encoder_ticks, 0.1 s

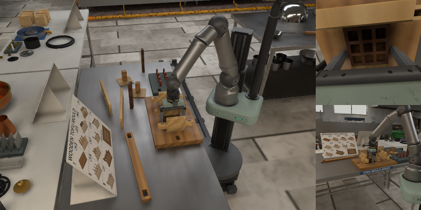R joints 34 18 4 120 5 41 -70, 422 -201 46, 7 5 -100, 59 -81 0, 110. Torso joints 425. Base. Camera 1421 211 969, -71 -36 -61, -45 90 -1
2435,2248,2098,3409,2107,2513,1255,110,425,0,0,2048

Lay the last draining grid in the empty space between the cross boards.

2432,2212,2099,3383,2109,2571,1265,110,426,0,0,2048
